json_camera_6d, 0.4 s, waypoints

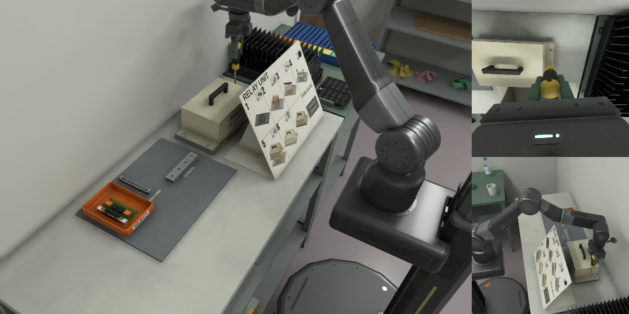R 3 -366 1451, -5 74 67, 39 -60 69, 31. Base. Camera 934, 5 -74 -68
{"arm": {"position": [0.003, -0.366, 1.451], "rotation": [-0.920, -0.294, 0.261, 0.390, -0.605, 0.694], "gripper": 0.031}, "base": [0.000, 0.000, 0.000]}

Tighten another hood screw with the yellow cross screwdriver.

{"arm": {"position": [-0.011, -0.373, 1.455], "rotation": [-0.915, 0.239, -0.326, -0.401, -0.631, 0.664], "gripper": 0.022}, "base": [0.000, 0.000, 0.001]}
